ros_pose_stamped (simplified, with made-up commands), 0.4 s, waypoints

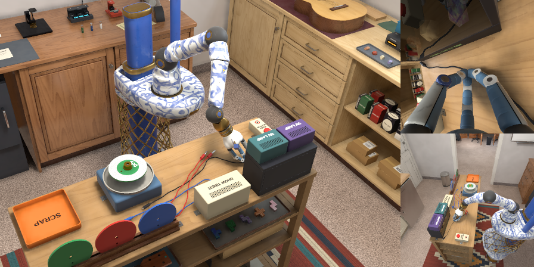R 616 -17 29, 53 32 -79, -67 -42 -61, 0, tips 0 -5 148, 5 4 149, -6 4 148. Base. Camera 1528 -1180 1385, -55 53 -64, 66 75 5
pose: {position: {x: 0.6157, y: -0.0170, z: 0.0292}, orientation: {x: -0.826, y: 0.460, z: -0.162, w: 0.282}}
gripper: {position: 0.0000}
thumb: {thumb_x: 0.0000, thumb_y: -0.0050, thumb_z: 0.1483}
index: {index_x: 0.0052, index_y: 0.0041, index_z: 0.1486}
middle: {middle_x: -0.0057, middle_y: 0.0039, middle_z: 0.1483}
base: {forward: 0.0000, left: 0.0000, turn_left: 0.000}

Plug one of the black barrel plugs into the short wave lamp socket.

pose: {position: {x: 0.6159, y: -0.0167, z: 0.0292}, orientation: {x: -0.826, y: 0.460, z: -0.159, w: 0.284}}
thumb: {thumb_x: 0.0000, thumb_y: -0.0022, thumb_z: 0.1454}
index: {index_x: 0.0007, index_y: 0.0009, index_z: 0.1449}
middle: {middle_x: 0.0001, middle_y: 0.0003, middle_z: 0.1441}
base: {forward: -0.0001, left: 0.0004, turn_left: 0.000}
